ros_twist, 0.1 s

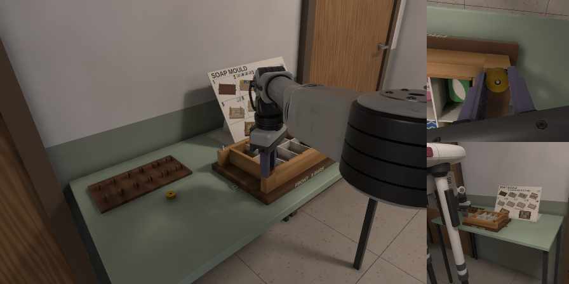R 541 175 85, 0 0 -100, -30 95 0, 25. Base. Camera 167 612 445, 73 -53 -44, -61 -79 -7

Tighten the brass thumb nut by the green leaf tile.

twist: {linear: {x: 0.000, y: 0.000, z: 0.000}, angular: {x: 0.01, y: -0.02, z: -1.89}}
gripper: {position: 0.035}
cmd_vel: {linear: {x: 0.000, y: 0.000}, angular: {z: 0.00}}
